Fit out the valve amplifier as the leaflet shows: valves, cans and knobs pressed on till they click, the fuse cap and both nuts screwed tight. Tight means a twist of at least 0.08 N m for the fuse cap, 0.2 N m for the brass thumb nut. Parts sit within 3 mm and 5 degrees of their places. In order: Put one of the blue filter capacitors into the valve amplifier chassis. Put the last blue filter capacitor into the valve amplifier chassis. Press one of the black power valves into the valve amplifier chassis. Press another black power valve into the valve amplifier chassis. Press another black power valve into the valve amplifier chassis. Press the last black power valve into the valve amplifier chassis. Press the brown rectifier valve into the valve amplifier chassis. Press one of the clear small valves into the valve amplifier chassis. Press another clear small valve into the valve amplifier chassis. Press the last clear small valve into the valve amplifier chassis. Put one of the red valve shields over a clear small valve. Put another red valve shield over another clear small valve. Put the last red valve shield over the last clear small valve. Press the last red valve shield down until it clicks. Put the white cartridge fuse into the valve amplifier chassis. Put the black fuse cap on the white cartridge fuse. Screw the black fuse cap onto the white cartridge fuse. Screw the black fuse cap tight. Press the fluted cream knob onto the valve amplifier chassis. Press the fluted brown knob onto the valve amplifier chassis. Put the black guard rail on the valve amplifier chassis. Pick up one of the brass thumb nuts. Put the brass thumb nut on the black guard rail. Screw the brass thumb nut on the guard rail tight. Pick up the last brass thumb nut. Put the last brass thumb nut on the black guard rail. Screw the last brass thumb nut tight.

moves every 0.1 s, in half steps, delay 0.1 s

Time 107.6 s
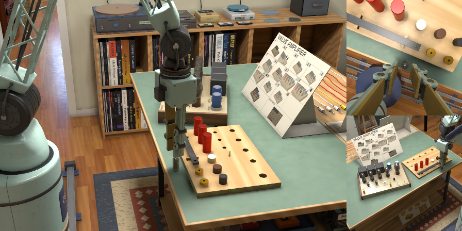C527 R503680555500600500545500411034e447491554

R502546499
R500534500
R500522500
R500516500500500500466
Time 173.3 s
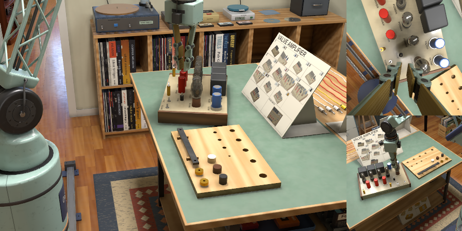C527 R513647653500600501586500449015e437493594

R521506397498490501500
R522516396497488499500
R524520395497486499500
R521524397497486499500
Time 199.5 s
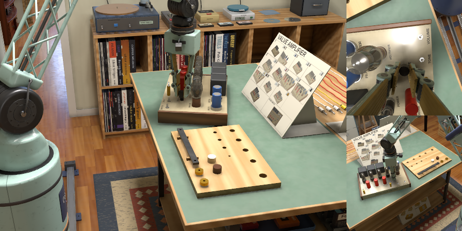C527 R510677663500600500412500548023e450505611

R500500500500516500500
R499500498500502500500
hold
hold
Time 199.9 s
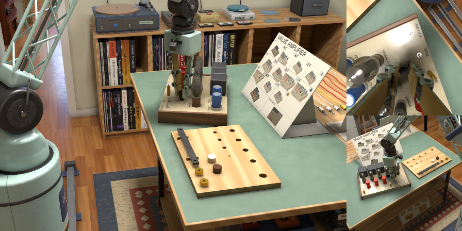C527 R510677663500600500420500560023e450505611

R500500500500498500510
R500500500500498500508
hold
hold
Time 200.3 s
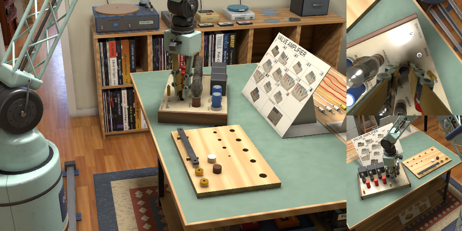C527 R510677663500600500420500560029e450505611

R500500500500494500500
R500500500500466500500
R500500500500436500500
R500500500500422500500
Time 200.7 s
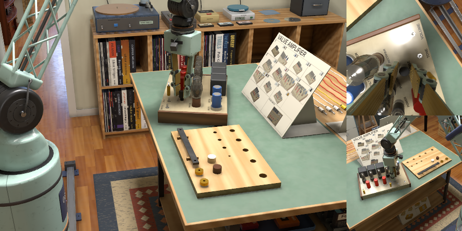C527 R510677663500600500411500545031e450505611

R500500500500420500500
R500500500500420500500
R500500500500420500500
R500500500500420500500
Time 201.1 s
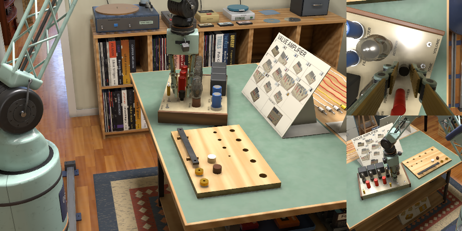C527 R510677663500600500400500494031e450505611

R500500500500420500500
R500500500500420500500
R500500500500420500500
R500500500500420500500
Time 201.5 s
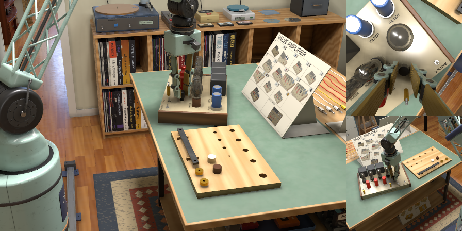C527 R510677663500600500427500432031e450505611

R500500500500420500500
R500500500500420500500
R500500500500420500500
R500500500500420500500
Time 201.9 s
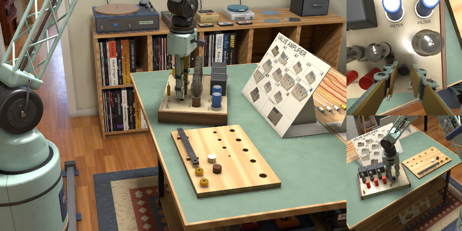C527 R510677663500600500479500402031e450505611

R500500500500420500500
R500500500500420500500
R500500500500420500500
R500500500500420500500
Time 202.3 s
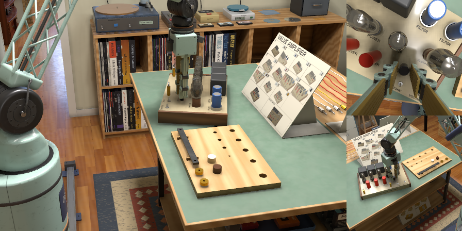C527 R510677663500600500531500405031e450505611

R500500500500420500500
R500500500500420500500
R500500500500420500500
R500500500500420500500
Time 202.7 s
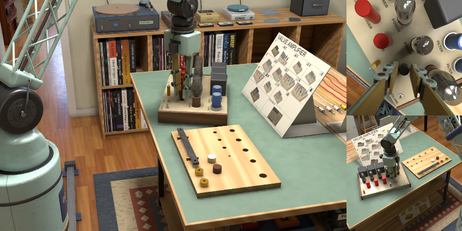C527 R510677663500600500584500446031e450505611

R500500500500420500500
R500500500500420500500
R500500500500420500500
R500500500500420500500
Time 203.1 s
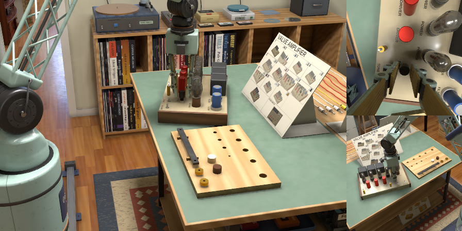C527 R510677663500600500600500505031e450505611

R500500500500420500500
R500500500500420500500
R500500500500420500500
R500500500500420500500
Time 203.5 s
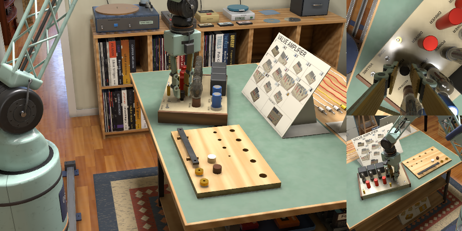C527 R510677663500600500579500561031e450505611

R500500500500420500500
R500500500500420500500
R500500500500420500500
R500500500500420500500
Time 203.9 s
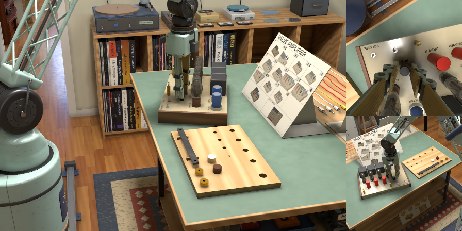C527 R510677663500600500537500593031e450505611

R500500500500420500500
R500500500500420500500
R500500500500430500500
R500500500500460500500
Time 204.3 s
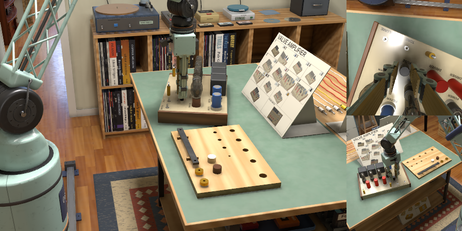C527 R510677663500600500471500596031e450505611

hold
hold
R500500500500502500469
hold
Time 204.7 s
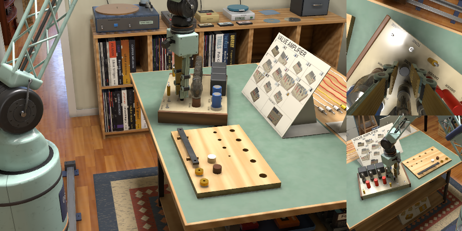C527 R510677663500600500461500592031e450505611

hold
hold
hold
hold
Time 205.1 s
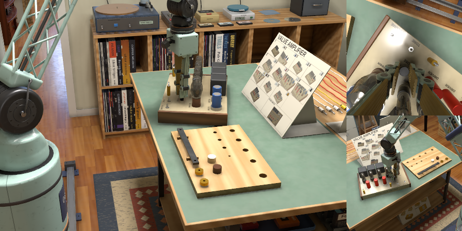C527 R510677663500600500461500592023e450505611

R500500500500510500500
R500500500500540500500
R500500500500568500500
R502500499500578500500
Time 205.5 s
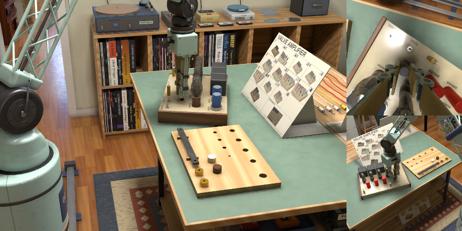C527 R510677663500600500473500596023e450505611

R502500499500580500500
R502500499500580500500
R502500499500580500500
R502500499500580500500
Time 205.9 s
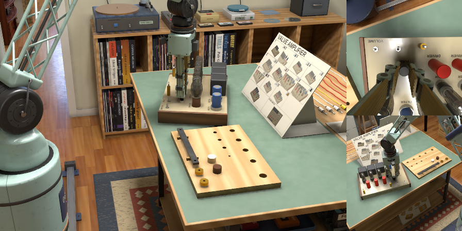C527 R510677663500600500533500595023e450505611

R502500499500580500500
R501500497500580500500
R501500497500580500500
R501500497500582500500
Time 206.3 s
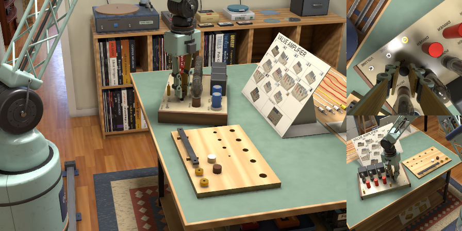C527 R510677663500600500585500553023e450505611

R501500497500582500500
R501500497500580500500
R499500498500580500500
R499500498498580501500
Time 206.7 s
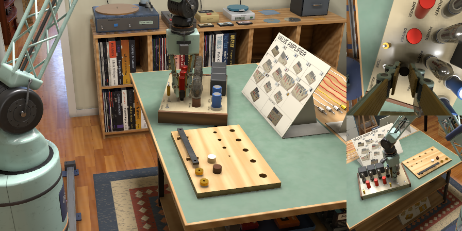C527 R510677663500600500600500502023e451505611

R499500498497580499500
R498500497500580500500
R498500497500580500500
R498500497498580501500
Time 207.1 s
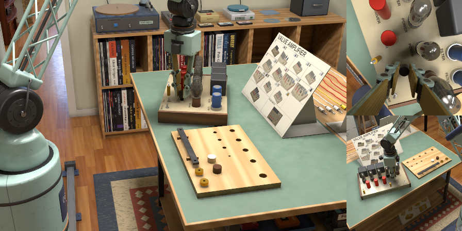C527 R510677663500600501578501438023e450505611

R499500498498580501500
R499500498500580500500
R499500498498580501500
R499500498498580501500
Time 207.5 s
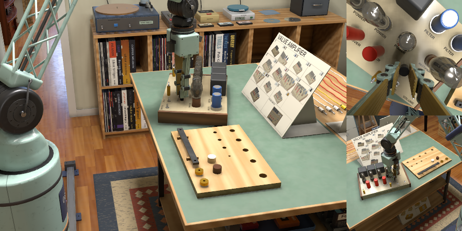C527 R510677663501600500529500404023e450505611

R497500499498580501500
R497500499500580500500
R497500499501580502500
R497500499499582503500
